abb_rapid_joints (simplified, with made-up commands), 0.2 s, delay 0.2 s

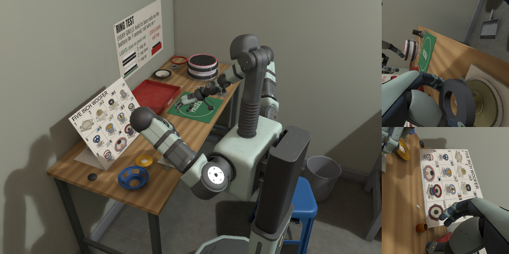R joints 151 46 -1 117 -11 3 -90, 529 -269 151, 42 -4 -91, 62 75 25, 38, tips 13 14 104, 20 65 106, 5 65 106, -8 34 56. L joints 121 5 45 114 13 19 -75, 447 -65 70, 36 6 -93, -18 98 0, 73, tips 13 3 105, 20 -83 106, 6 -83 105, -8 -35 47. Torso joints 689. Base. Camera -284 829 1089, 45 -65 -61, -82 -57 1
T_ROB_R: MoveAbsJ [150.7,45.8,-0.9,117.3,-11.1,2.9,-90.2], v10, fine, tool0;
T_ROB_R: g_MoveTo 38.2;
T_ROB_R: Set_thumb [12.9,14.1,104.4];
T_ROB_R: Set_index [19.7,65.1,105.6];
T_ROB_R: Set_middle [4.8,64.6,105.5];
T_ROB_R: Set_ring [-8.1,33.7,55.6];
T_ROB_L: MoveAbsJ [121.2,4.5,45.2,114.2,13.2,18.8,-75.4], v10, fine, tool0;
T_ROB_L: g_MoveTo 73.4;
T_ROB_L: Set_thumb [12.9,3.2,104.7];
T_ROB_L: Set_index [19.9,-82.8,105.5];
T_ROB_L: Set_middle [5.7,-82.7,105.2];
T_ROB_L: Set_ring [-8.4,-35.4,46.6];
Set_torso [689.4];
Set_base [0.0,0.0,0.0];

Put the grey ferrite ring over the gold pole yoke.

T_ROB_R: MoveAbsJ [150.8,45.8,-0.9,117.3,-11.1,3.0,-90.2], v10, fine, tool0;
T_ROB_R: g_MoveTo 38.1;
T_ROB_R: Set_thumb [12.8,13.7,104.5];
T_ROB_R: Set_index [19.9,65.3,105.5];
T_ROB_R: Set_middle [4.7,64.0,105.5];
T_ROB_R: Set_ring [-8.1,33.4,55.4];
T_ROB_L: MoveAbsJ [120.7,4.4,44.9,114.2,12.9,19.2,-75.6], v30, fine, tool0;
T_ROB_L: g_MoveTo 58.8;
T_ROB_L: Set_thumb [13.0,-19.9,105.5];
T_ROB_L: Set_index [18.9,-70.6,107.2];
T_ROB_L: Set_middle [5.5,-69.6,105.1];
T_ROB_L: Set_ring [-8.3,-35.0,47.0];
Set_base [-0.2,0.1,0.0];
